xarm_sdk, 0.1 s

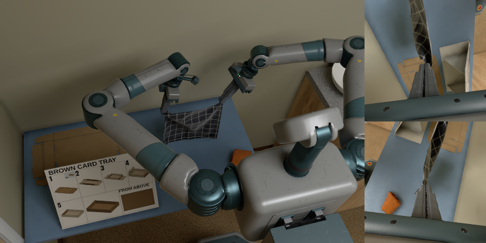R 581 -7 339, 0 46 -89, 98 16 8, 1. L 583 251 340, 0 20 -98, -100 8 2, 1. Base. Camera -306 437 1550, 55 -17 -82, -24 -97 4
right.set_servo_cartesian([581.1, -6.8, 338.5, 174.8, -27.2, 101.6])
right.set_gripper_position(8)
left.set_servo_cartesian([583.4, 250.6, 340.2, 178.9, 11.8, -95.0])
left.set_gripper_position(9)
base.move(0.0, 0.0, 0.0)

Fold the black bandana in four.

right.set_servo_cartesian([582.4, -7.4, 341.6, 174.8, -27.7, 101.6])
right.set_gripper_position(7)
left.set_servo_cartesian([582.0, 249.8, 343.4, 178.7, 12.1, -94.5])
left.set_gripper_position(1)
